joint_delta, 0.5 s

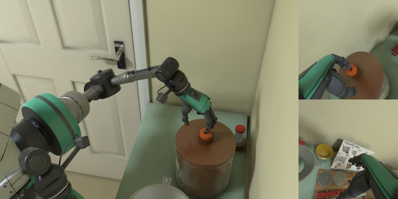R joints 130 21 -81 105 -94 98 -97, 431 39 395, 0 0 -100, 100 0 0, 96, tips 15 -12 123, 21 106 124, 4 106 125, -13 107 122, -28 104 102. L joints -39 63 80 117 75 -86 15, 366 541 271, 2 0 -100, -95 -31 -2, 55, tips 15 -12 125, 24 -82 127, 7 -83 127, -10 -41 66, -21 -39 59. Torso joints 210. Base. Camera 774 -119 1109, -50 54 -68, 76 64 -5

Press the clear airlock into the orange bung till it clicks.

R498500498501499498501500 L517573556380474438604499t500500500i499501499m499501499r500500500l500500499 T502 B500500500
